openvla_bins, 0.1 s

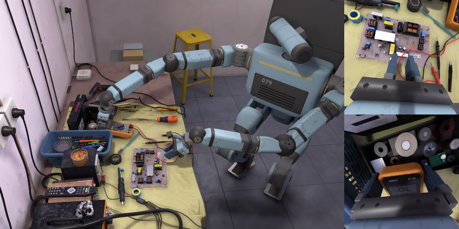R -366 54 1509, -26 77 59, 1 -61 80, 94. L -19 181 1338, -76 53 39, -4 -63 77, 22. Camera 1065, 2 -77 -63

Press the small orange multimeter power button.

129 127 127 128 128 128 255 128 128 128 128 128 128 60
